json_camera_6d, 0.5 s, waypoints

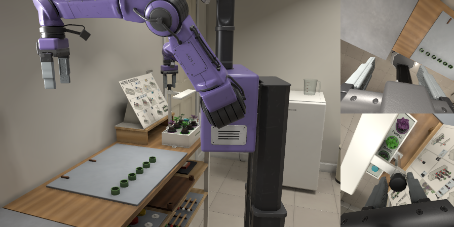R -3 -166 1896, 2 97 25, -92 12 -37, 42. L -325 -92 917, 1 97 24, 7 -24 97, 94. Base. Camera 613, -1 -97 -24
{"right": {"position": [-0.003, -0.166, 1.896], "rotation": [0.392, 0.221, -0.893, -0.920, 0.116, -0.375], "gripper": 0.042}, "left": {"position": [-0.325, -0.092, 0.917], "rotation": [-0.997, -0.005, 0.072, 0.071, -0.243, 0.968], "gripper": 0.094}, "base": [0.000, 0.000, 0.000]}

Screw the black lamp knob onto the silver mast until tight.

{"right": {"position": [-0.004, -0.166, 1.895], "rotation": [0.995, -0.033, 0.090, 0.095, 0.248, -0.964], "gripper": 0.042}, "left": {"position": [-0.324, -0.092, 0.917], "rotation": [-0.997, -0.005, 0.071, 0.070, -0.243, 0.967], "gripper": 0.094}, "base": [0.000, 0.000, 0.000]}
